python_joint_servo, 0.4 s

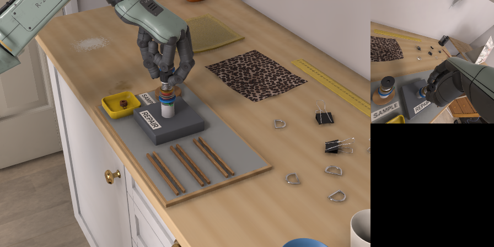R joints -13 5 121 -28 -99 39, 548 24 1032, -1 0 -100, 80 -61 -1, 23, tips 18 36 148, 31 77 149, 7 77 150, -14 51 70. Torso joints 781. Camera 369 -949 1582, 18 81 -56, 97 -23 -2
arm.servo_j([-0.227, 0.080, 2.120, -0.487, -1.736, 0.679])
arm.gripper.move(0.023)
arm.move_thumb(0.018, 0.036, 0.148)
arm.move_index(0.031, 0.077, 0.149)
arm.move_middle(0.007, 0.077, 0.150)
arm.move_ring(-0.014, 0.051, 0.070)
torso.move(0.781)

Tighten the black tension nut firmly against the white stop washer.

arm.servo_j([-0.035, 0.022, 2.188, -0.063, -1.567, 0.081])
arm.gripper.move(0.024)
arm.move_thumb(0.020, 0.034, 0.149)
arm.move_index(0.031, 0.078, 0.149)
arm.move_middle(0.008, 0.078, 0.150)
arm.move_ring(-0.014, 0.049, 0.079)
